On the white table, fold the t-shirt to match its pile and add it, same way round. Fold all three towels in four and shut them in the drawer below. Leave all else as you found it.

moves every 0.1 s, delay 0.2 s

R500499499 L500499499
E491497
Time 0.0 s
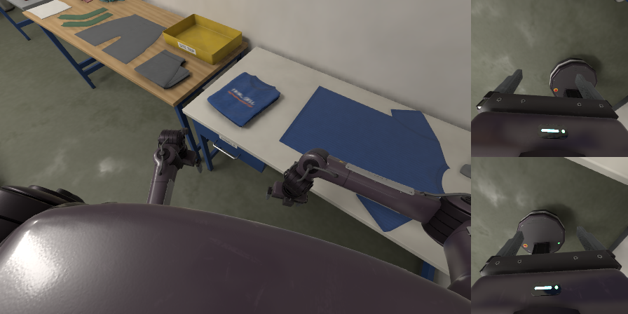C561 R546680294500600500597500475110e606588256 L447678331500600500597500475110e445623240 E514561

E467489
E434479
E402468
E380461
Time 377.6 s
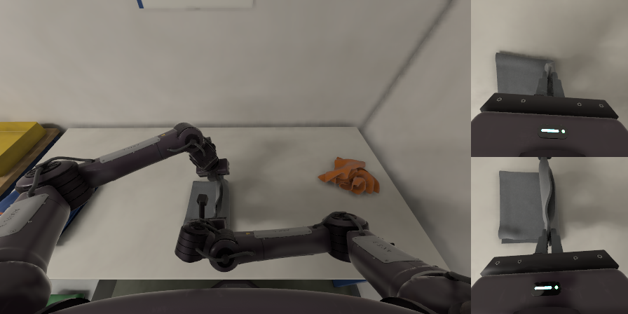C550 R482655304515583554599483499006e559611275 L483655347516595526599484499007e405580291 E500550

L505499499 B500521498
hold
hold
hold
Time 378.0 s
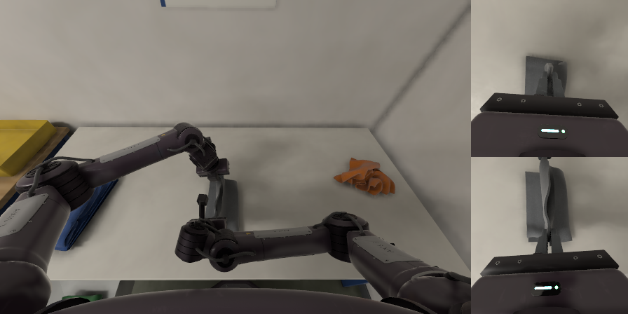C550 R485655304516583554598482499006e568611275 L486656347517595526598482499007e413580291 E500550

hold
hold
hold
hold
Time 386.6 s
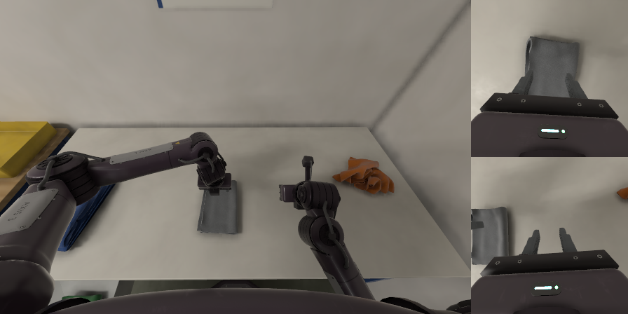C550 R551638325499584554600500501040e561626214 L486659332495596526600506499066e423576299 E500550

R524492514 L520506489500499508500e546489507
Le517495502
R497498500 L499499497500500500500
hold
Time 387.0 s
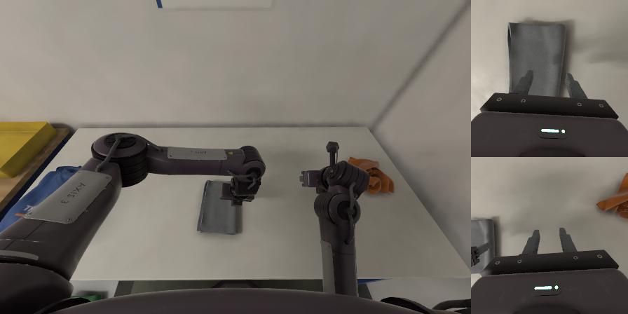C550 R564634332499584554600501500040e548627223 L496663327479594526598521501066e442571303 E500550

hold
hold
L500500500
R499499500 L500501500
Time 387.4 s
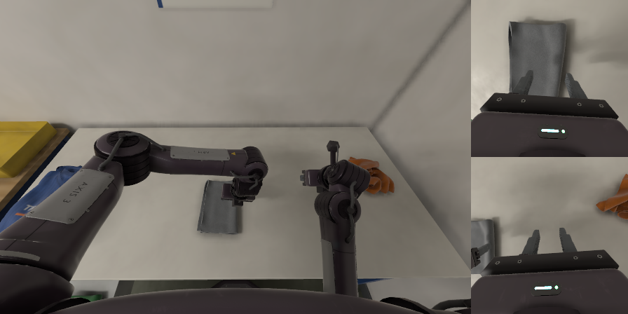C550 R564634332500584554600500500040e549627223 L496663327480594526598521500066e443571303 E500550

R498499500
hold
hold
L499499499
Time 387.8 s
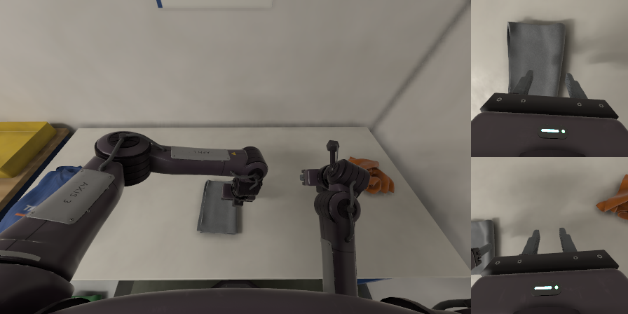C550 R564634332500584554600500500040e549627223 L496664327480594526598521500066e443571303 E500550

L499503499
L499511499e504500500
L499517499
L499518499
L499519499
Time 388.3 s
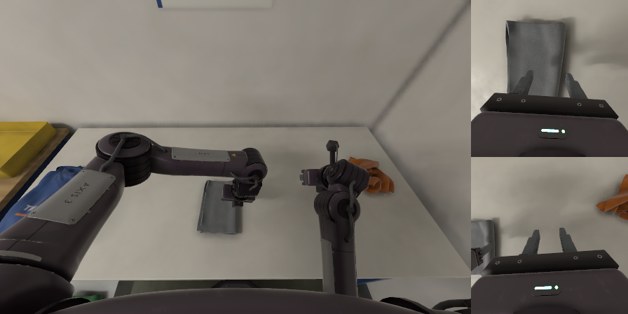C550 R564634332500584554600500500040e549627223 L496667327480594526598521500066e444571303 E500550

L500519499
L500515499
L499507498
L498500499500500501493
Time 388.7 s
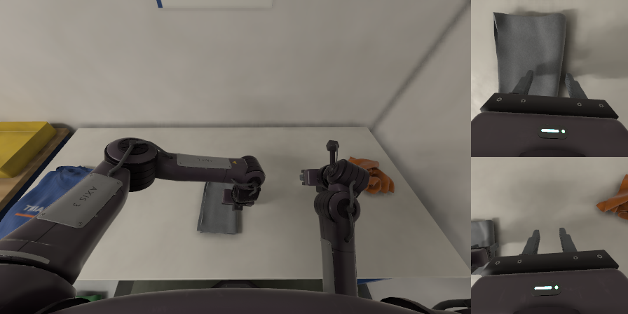C550 R564634332500584554600500500040e549627223 L496676327480594526598521500066e446576301 E500550

L496500499500500503500
L495500499500500504486
L493500499500500505500
L494499499500500505492
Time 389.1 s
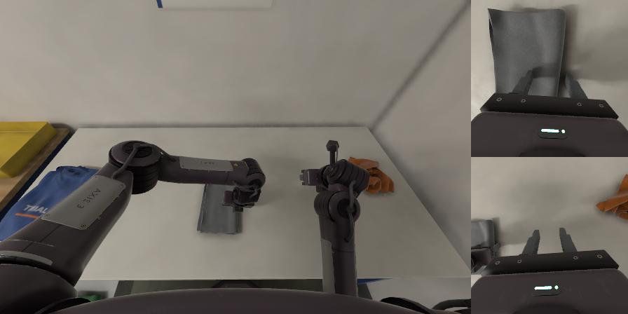C550 R564634332500584554600500500040e549627223 L495676327477594526597524500053e447576301 E500550

L494499499500500505500
L495499499500500505490
L495499499500500506490
L495499498500500507496
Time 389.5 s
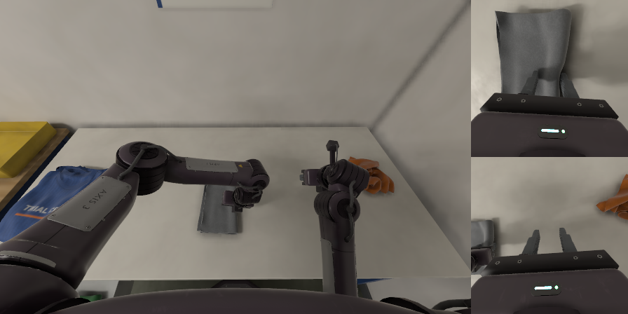C550 R564634332500584554600500500040e549627223 L493676327470592526595532500035e451577301 E500550

L496500498500500508500e520500496
L496500499500500508492e523496496
L495500499500500508500e524493496
L496498499500500507490e522493496
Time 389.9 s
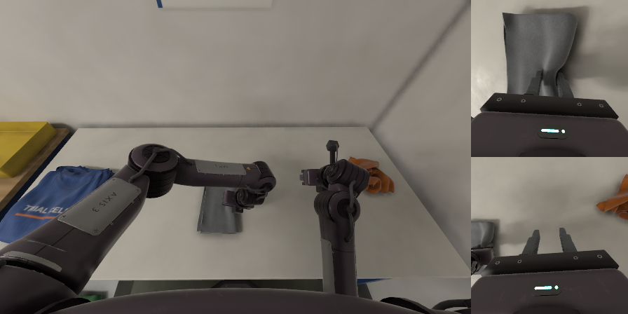C550 R564634332500584554600500500040e549627223 L492676327459587526591542500024e459576299 E500550

L494499499500500505490e517494497
L495499500500500503492e511495498
L497499500500500502492
L498499499500500501492
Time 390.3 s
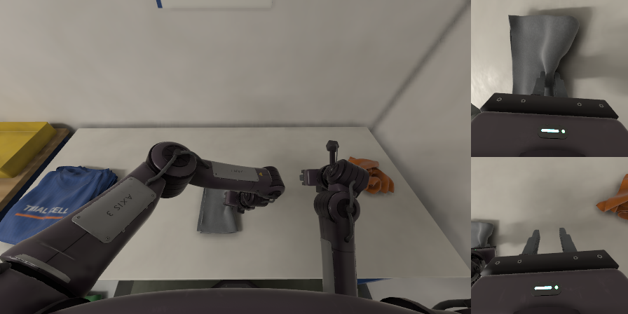C550 R564634332500584554600500500040e549627223 L490676327452584526587549500016e466574298 E500550

hold
L499500499500500500494
L499500499500500499494
L499499499500500499494
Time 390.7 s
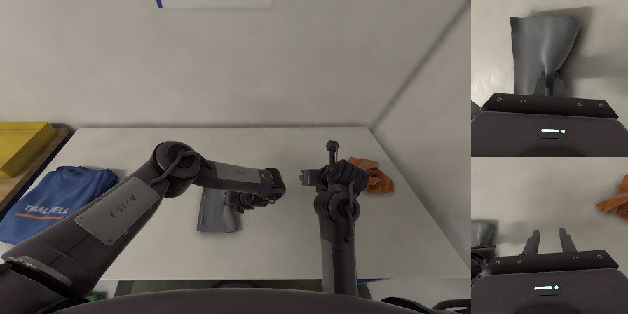C550 R564634332500584554600500500040e549627223 L490676327451583526586550500012e467574298 E500550

L499499499
hold
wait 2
L498500498
hold
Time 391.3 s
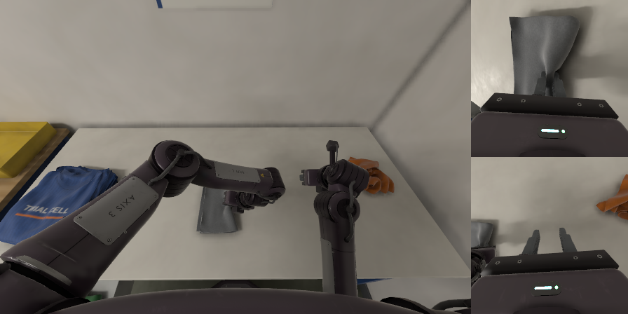C550 R564634332500584554600500500040e549627223 L490676327452584526587550500012e467573298 E500550

hold
hold
L495492499500502498500
L491484499500504496500
L489481500500504496500
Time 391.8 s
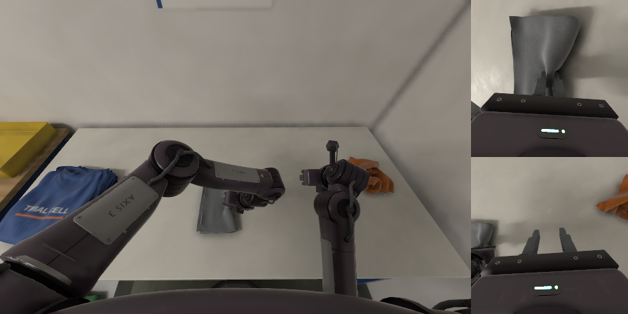C550 R564634332500584554600500500040e549627223 L489675327452584526587550499012e464572299 E500550

L490481500500504496500
L491482499500505495500
L492480499500505495500
L492474499500505496500e479475505
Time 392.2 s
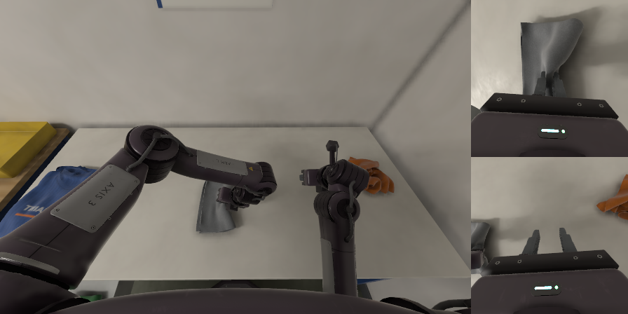C550 R564634332500584554600500500040e549627223 L486667327460587529590544493012e453564304 E500550

L491467499499505496500e480464504
L491463499499505497500e480461501
L491462499499505497500e483457498
Re501500502 L491463499499505497500e482457495
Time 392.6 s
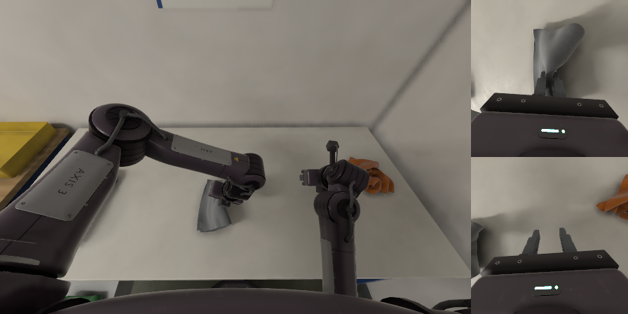C550 R564634332500584554600500500040e549627223 L482655327467589531591538486012e443550305 E500550

L491463499499505496500e476467494
L491463499499505496500e474468491
L491466499499505497500e480466488
L495478499499503498500e489477491
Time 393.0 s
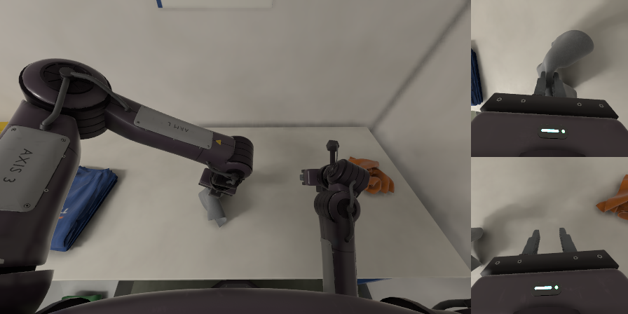C550 R564634332500584554600500500040e549627223 L478639327474591533592533479012e434534303 E500550

hold
hold
hold
hold
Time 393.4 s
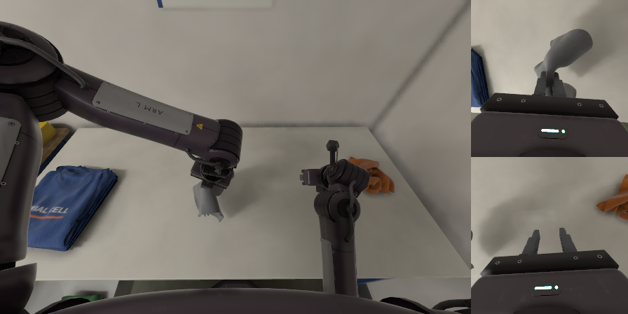C550 R564634333500584554600500500040e549627224 L477631327478592533592531476012e431527300 E500550

hold
hold
hold
hold
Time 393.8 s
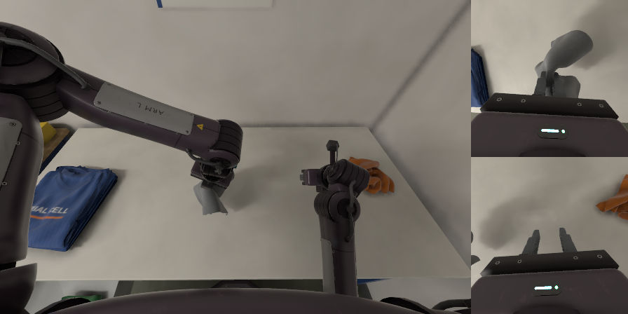C550 R564634332500584554600500500040e549627223 L477631327477592533592531476012e431527300 E500550

hold
B499501500
B497505500
L499499498500501499500 B492510500
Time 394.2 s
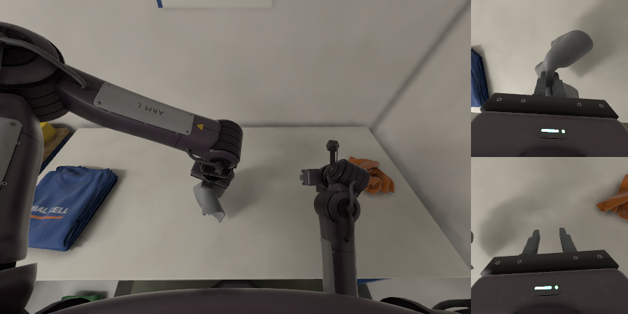C550 R564634332500584554600500500040e549627223 L477631327477592533592531476012e431527300 E500550

B487517500
B483523500
B479529500
B475533500
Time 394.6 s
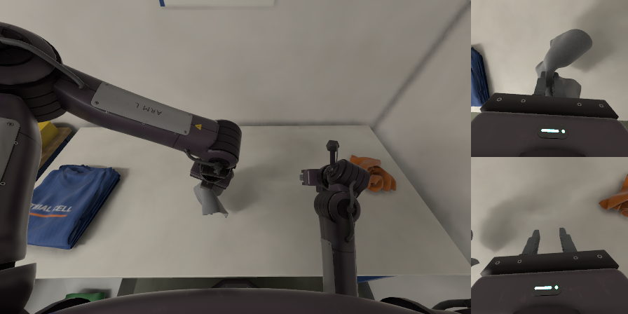C550 R563634332500584554600500500040e549627222 L476631326478592533592531475012e429527299 E500550

B471538500
B468542500
B466546500
B463550500
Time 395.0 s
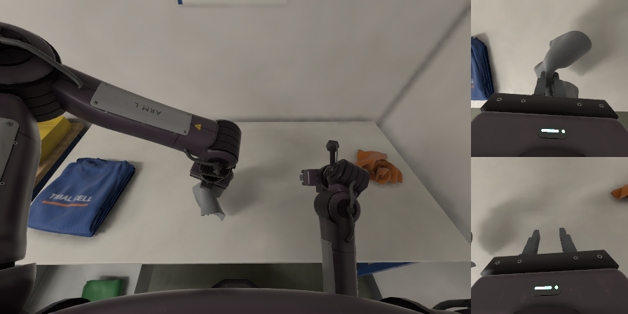C550 R564634332500584554600500500040e549627223 L476631327478592533592531475012e430527300 E500550

B461552500
B459554500
B459555500
B458557500
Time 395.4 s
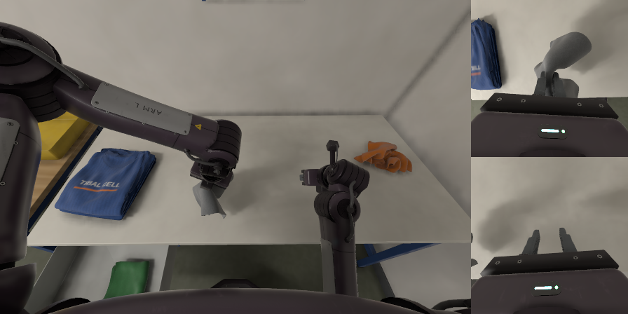C550 R564634332500584554600500500040e549627223 L476631327478592533592531475012e431527300 E500550

B458556500
B458556500
B459554500
B461552500
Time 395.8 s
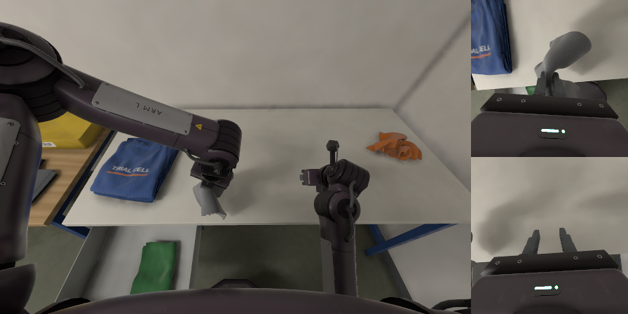C550 R564634332500584554600500500040e546627221 L477631327478592533592531475012e428527298 E500550

B463549500
B465546500
B468542500
B472538500
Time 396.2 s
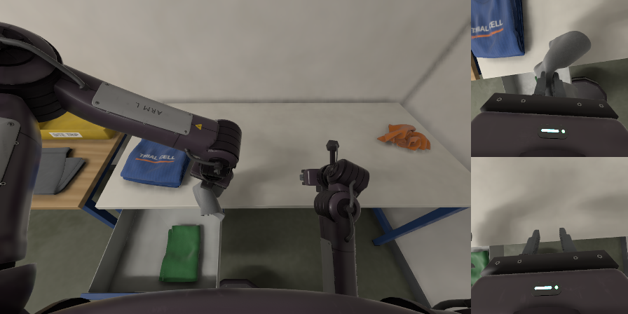C550 R564634333500584554600500500040e547627222 L477631327478592533592531475012e429527299 E500550

B476533500
B479528500
B483522500
B488516500
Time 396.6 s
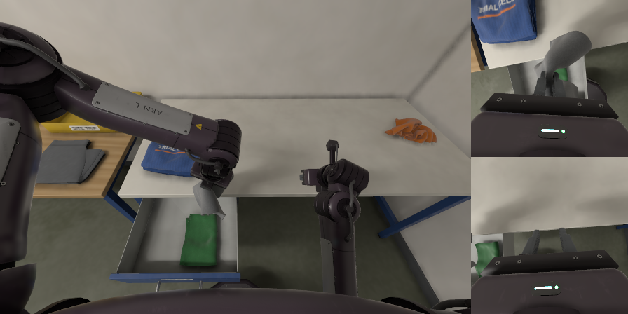C550 R564634333500584554600500500040e549627223 L477631327478592533592531475012e430527300 E500550

B493510500
B497505500
hold
hold
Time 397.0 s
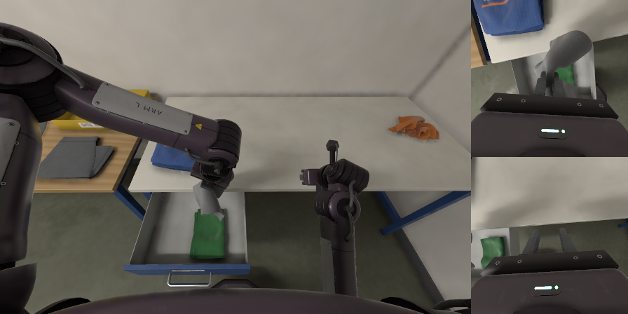C550 R565634333500584554600500500040e550627224 L477631328478592533592531475012e432527301 E500550

hold
hold
hold
hold
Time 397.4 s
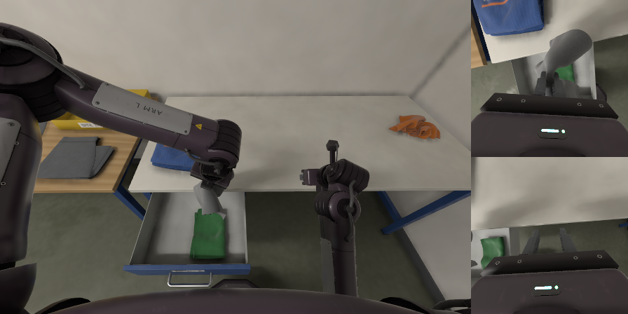C550 R564634332500584554600500500040e549627223 L476631327478592533592531475012e431527300 E500550

hold
hold
hold
hold
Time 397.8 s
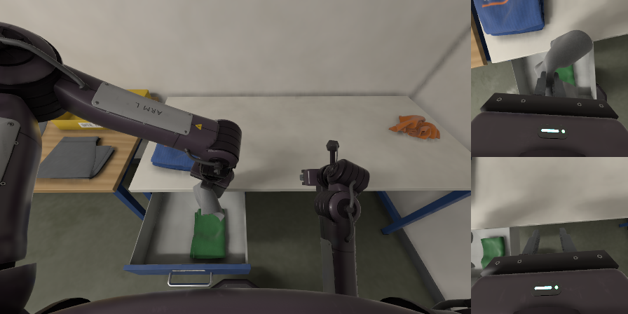C550 R564634332500584554600500500040e549627223 L477631327478592533592531475012e431527300 E500550

hold
hold
hold
E513507
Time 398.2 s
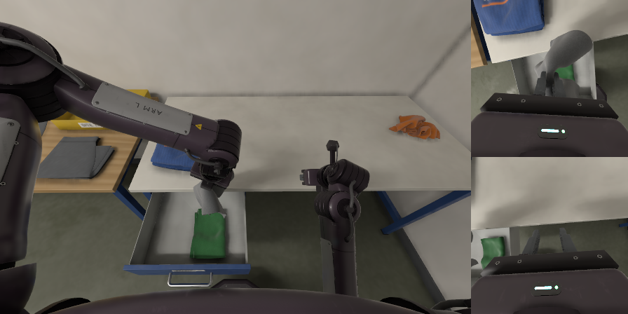C550 R564634332500584554600500500040e549627223 L477631327478592533592531475012e431527300 E500550

E537522
E563538
E575545
E564538
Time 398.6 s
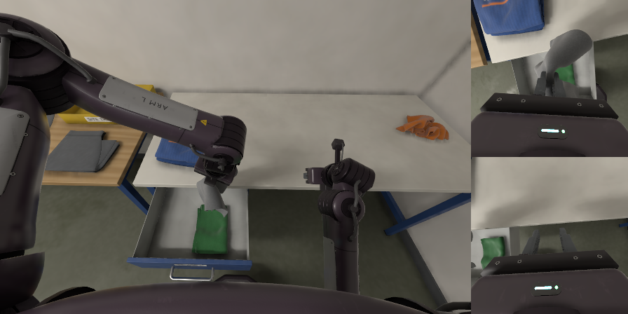C555 R577632324507584554599500487040e549625218 L490629330482592535588531464012e441525309 E507554

hold
hold
hold
hold
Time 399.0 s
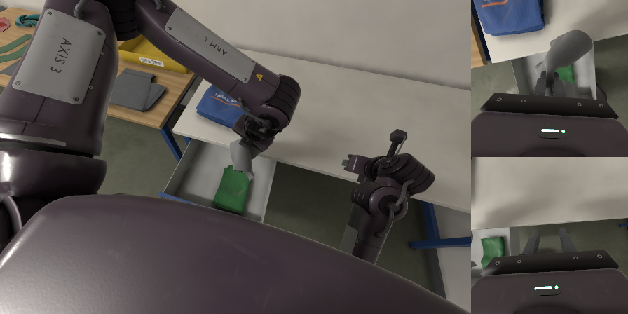C562 R596629307518584551594500467040e545622210 L512627332490592538578531446012e460523322 E519562

hold
hold
hold
L480501502500499500500
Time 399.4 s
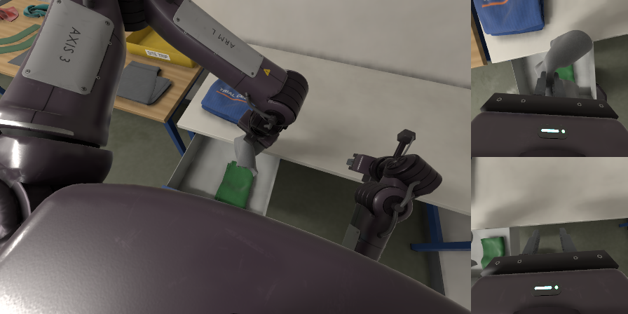C562 R597629306519584551594500466040e545622209 L513627332491592538578531445012e461522322 E520562

L461504505499497501500
L454505507499496501500
L454505507499495501500e466499500
L456505506499495501500
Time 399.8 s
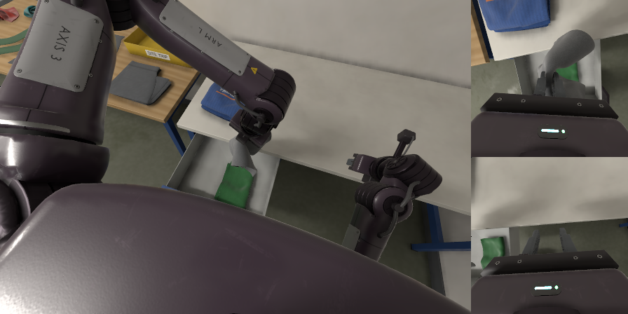C562 R597629307518584551594500466040e545622209 L502628334489592537579531447012e449523324 E520562

L457505505499496502500
L456505506499496502500
L455505506499495501500e462504493
L456505506499495501500e463502490
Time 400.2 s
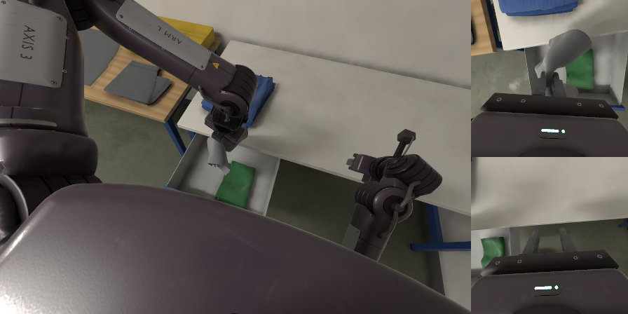C562 R597629306519584551594500466040e545622209 L483630337484592535582533452012e433524322 E520562

L457505506499496501500e460509488
L456505506499496501500e457519486
L456505506500495502500e458518484
L456508508500495503500e465520484
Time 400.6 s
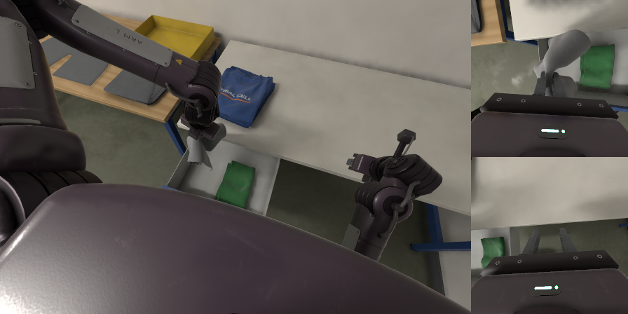C562 R597629306519584551594500466040e546622209 L463633340480593532584533457012e414527317 E520562

L456512509500496504500e472520485
L457513510501496505500e475522485
L457513509501496505500e475524483
L456513509501496505500e477520481
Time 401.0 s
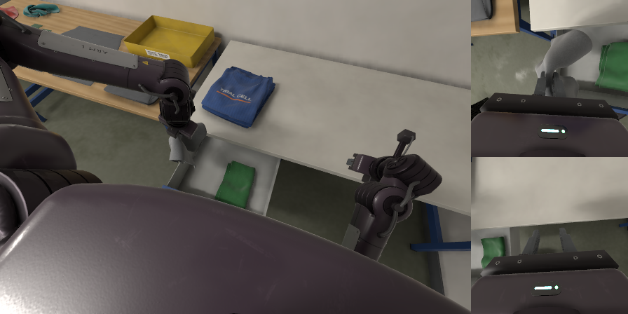C562 R597629307519584551594500466040e546622209 L444638345474592530585537462012e400537309 E520562

L456512509501496505500e481518483
L457512509501496505500e484516483
L460513509501497505500e488513487
L474518506502498506500e498513499
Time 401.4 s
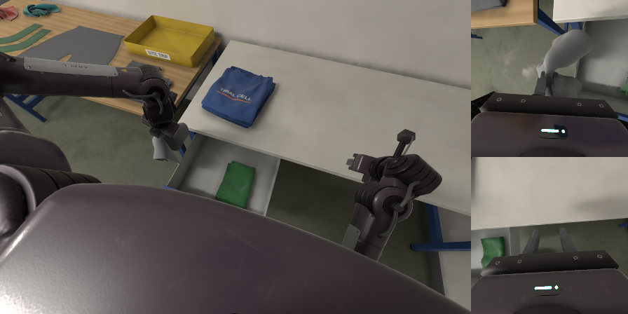C562 R597629307519584551594500466040e546622209 L424644349465589529584543467012e390545301 E520562

L488524503503499507500
L496527501503500507500
L497526501503500507500e515516516
L496526500503500507500e516518515
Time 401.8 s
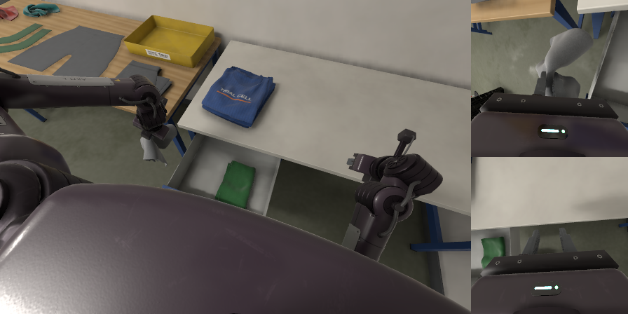C562 R597629307519584551594500466040e546622210 L414654352457585530580552470012e393550304 E520562

L495527499502500506500e519515516
L495526500503500506500
L498525500503500506500
L507518497502500505500e518521510
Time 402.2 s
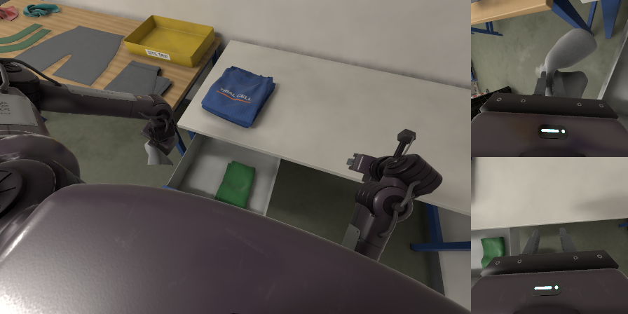C562 R597629307519584551594500466040e546622209 L412666353449579533575560472012e400557310 E520562

L517509493501500504500e517520508
L521506491501500503500e521516510
L522506491501500503500
L522506491501500504500
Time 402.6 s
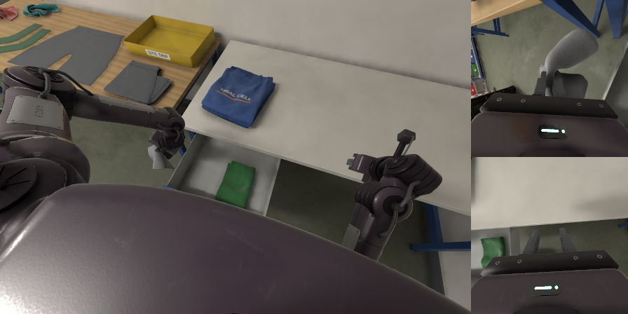C562 R597629306519584551594500466040e546622209 L416674351444575535571566474012e408565314 E520562

L522507491502500504500
L522507492502500503500
L521506492501500503500e528513508
L519505492e526510507
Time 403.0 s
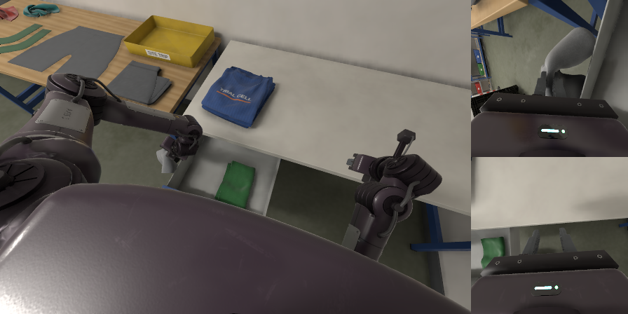C562 R597629307519584551594500466040e546622209 L425677348440571537568569475012e419572317 E520562

L518504493e520510503
L518504492e517509502
L517504492
L517504493
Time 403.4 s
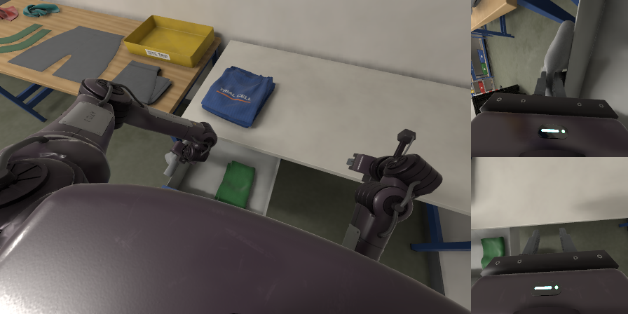C562 R597629307519584551594500466040e546622209 L435680344439570537567571476012e428576319 E520562

L518504493e521506502
L518504493e525502504
L517504494e524500504
L510502495e515500502
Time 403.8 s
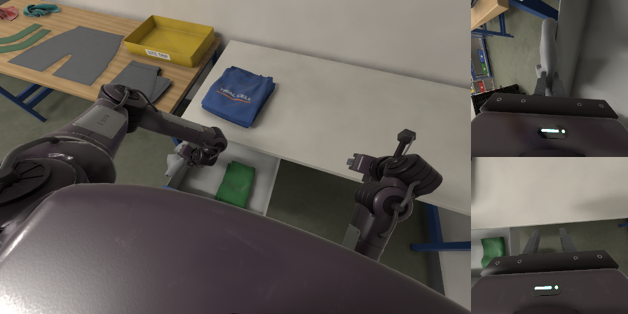C562 R597629307519584551594500466040e546622209 L441682342439570537566571476012e436579320 E520562

L503500498
hold
hold
hold
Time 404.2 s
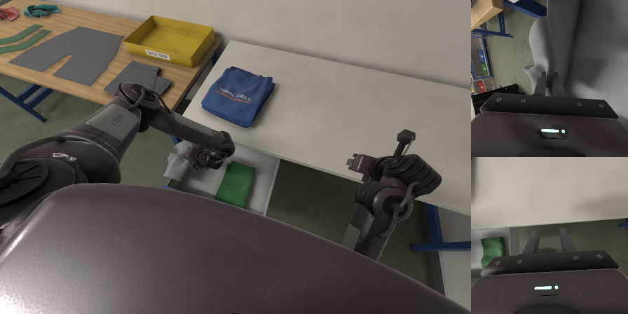C562 R597629307519584551594500466040e545622209 L444683341439570537566571476012e440579320 E520562

hold
L501499498
L502499498
hold
